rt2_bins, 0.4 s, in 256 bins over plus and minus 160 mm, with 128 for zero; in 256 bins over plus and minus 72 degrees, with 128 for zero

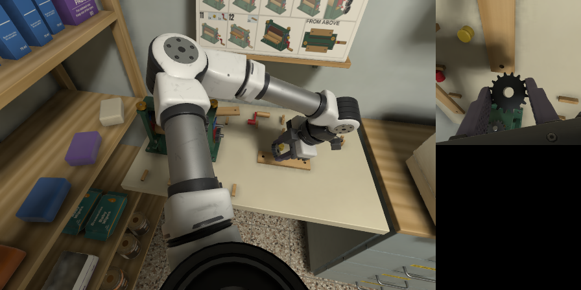R 685 -95 92, 21 42 -89, -94 -17 -30, 44. Base. Head 10 50. Camera 246 14 604, 64 12 -76, 18 -98 0

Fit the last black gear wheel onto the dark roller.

0 144 180 141 157 135 127 176 128 128 128 128 128
